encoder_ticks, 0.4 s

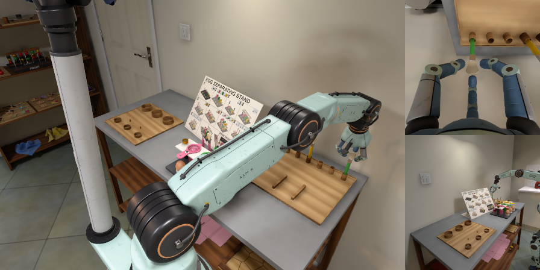R joints 11 64 36 5 55 -73, 770 -130 961, 35 0 -94, 47 86 17, 34, tips 0 -25 147, 21 12 147, -22 13 147. Torso joints 309. Base. Camera -191 -312 1596, 57 61 -55, 72 -70 -2
2169,2782,2455,2110,2669,1222,34,0,-25,147,21,12,147,-22,13,147,309,0,0,2048

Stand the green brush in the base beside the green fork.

2168,2822,2468,2114,2615,1217,34,0,-24,147,21,12,147,-22,13,147,309,0,0,2048
